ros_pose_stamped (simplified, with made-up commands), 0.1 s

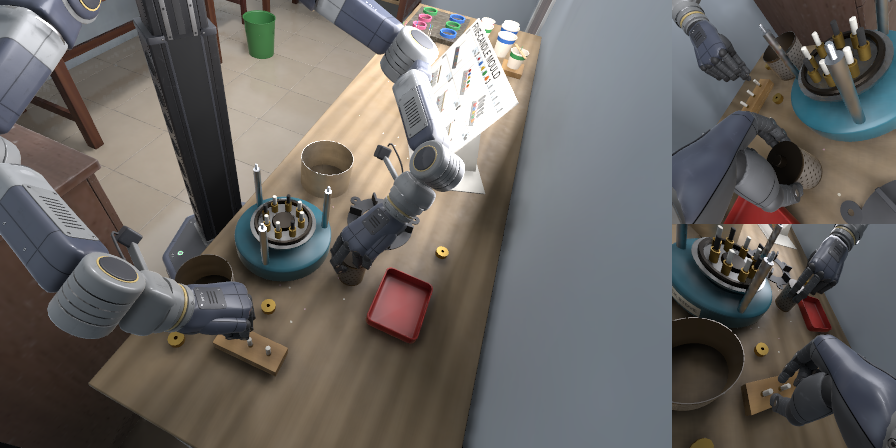R 576 -182 79, 0 0 -100, 13 99 0, 7, tips 15 31 124, 15 62 125, 6 44 75, -10 40 66, -22 39 59. L 567 77 63, 0 -1 -100, 5 100 -1, 47, tips 15 -15 124, 24 -77 125, 6 -77 125, -10 -43 56, -22 -41 51. Base. Camera 847 -221 649, -48 41 -77, 55 83 10
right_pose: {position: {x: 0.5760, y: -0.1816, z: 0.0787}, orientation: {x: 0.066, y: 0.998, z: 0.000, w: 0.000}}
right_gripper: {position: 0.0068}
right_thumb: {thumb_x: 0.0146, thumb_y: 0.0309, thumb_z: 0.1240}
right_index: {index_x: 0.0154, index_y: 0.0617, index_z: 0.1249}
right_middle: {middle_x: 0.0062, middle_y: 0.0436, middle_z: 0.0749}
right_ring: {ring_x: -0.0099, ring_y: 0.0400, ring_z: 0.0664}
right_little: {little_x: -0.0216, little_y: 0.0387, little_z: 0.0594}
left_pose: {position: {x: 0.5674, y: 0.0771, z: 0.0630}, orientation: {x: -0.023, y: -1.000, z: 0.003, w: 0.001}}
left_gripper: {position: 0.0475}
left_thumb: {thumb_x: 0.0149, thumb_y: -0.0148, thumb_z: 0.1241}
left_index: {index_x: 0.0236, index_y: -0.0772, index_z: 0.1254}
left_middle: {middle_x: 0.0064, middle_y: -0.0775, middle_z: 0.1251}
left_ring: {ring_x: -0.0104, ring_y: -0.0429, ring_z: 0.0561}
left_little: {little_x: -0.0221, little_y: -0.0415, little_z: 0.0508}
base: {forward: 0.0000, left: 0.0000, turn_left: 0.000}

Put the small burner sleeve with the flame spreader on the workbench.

right_pose: {position: {x: 0.5759, y: -0.1817, z: 0.0729}, orientation: {x: 0.066, y: 0.998, z: 0.000, w: 0.000}}
right_gripper: {position: 0.0072}
right_thumb: {thumb_x: 0.0146, thumb_y: 0.0307, thumb_z: 0.1240}
right_index: {index_x: 0.0148, index_y: 0.0623, index_z: 0.1249}
right_middle: {middle_x: 0.0063, middle_y: 0.0432, middle_z: 0.0740}
right_ring: {ring_x: -0.0099, ring_y: 0.0401, ring_z: 0.0657}
right_little: {little_x: -0.0214, little_y: 0.0387, little_z: 0.0593}
left_pose: {position: {x: 0.5675, y: 0.0771, z: 0.0634}, orientation: {x: -0.023, y: -1.000, z: 0.003, w: 0.001}}
left_gripper: {position: 0.0326}
left_thumb: {thumb_x: 0.0149, thumb_y: -0.0208, thumb_z: 0.1241}
left_index: {index_x: 0.0236, index_y: -0.0742, index_z: 0.1254}
left_middle: {middle_x: 0.0064, middle_y: -0.0745, middle_z: 0.1251}
left_ring: {ring_x: -0.0107, ring_y: -0.0424, ring_z: 0.0559}
left_little: {little_x: -0.0218, little_y: -0.0415, little_z: 0.0507}
base: {forward: -0.0002, left: 0.0000, turn_left: 0.000}
